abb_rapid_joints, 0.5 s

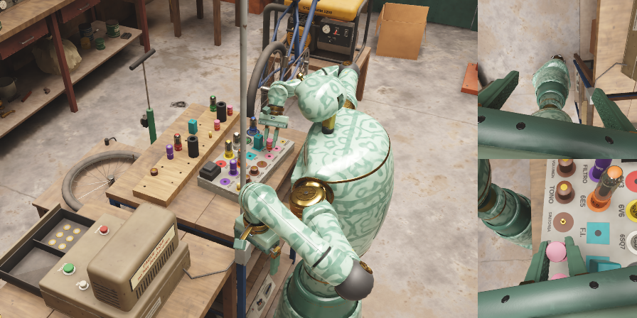R joints 105 93 -110 129 -89 74 -84, 317 -293 115, -1 55 -83, 100 1 0, 24. L joints 84 126 -38 131 -118 153 -163, 152 452 334, 0 -1 -100, 90 -43 0, 110. Torso joints 348. Base. Camera -83 1302 1390, 24 -73 -64, -95 -31 0
T_ROB_R: MoveAbsJ [104.5,92.9,-110.3,128.8,-88.5,74.2,-84.2], vmax, fine, tool0;
T_ROB_R: g_MoveTo 23.7;
T_ROB_L: MoveAbsJ [84.1,125.5,-37.6,131.2,-117.9,152.9,-162.6], vmax, fine, tool0;
T_ROB_L: g_MoveTo 110.0;
Set_torso [347.6];
Set_base [0.0,0.0,0.0];

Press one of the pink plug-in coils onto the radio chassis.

T_ROB_R: MoveAbsJ [100.1,91.1,-113.3,126.8,-88.5,67.0,-84.8], vmax, fine, tool0;
T_ROB_R: g_MoveTo 0.0;
